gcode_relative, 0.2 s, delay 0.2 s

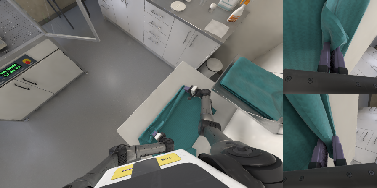R 428 -508 34, 65 43 -63, 52 34 78, 14. L 110 -106 36, 43 29 -85, 72 47 52, 5. Base. Head -14 72. Camera 210 -12 887, 30 -7 -95, -23 -97 0

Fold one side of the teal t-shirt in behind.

T1 G91 G1 X-3.8 Y-2.4 Z4.6 A0.0 B0.0 C0.0 S30.6
T2 G91 G1 X-2.4 Y-1.6 Z5.9 A0.0 B0.0 C0.0 S34.0
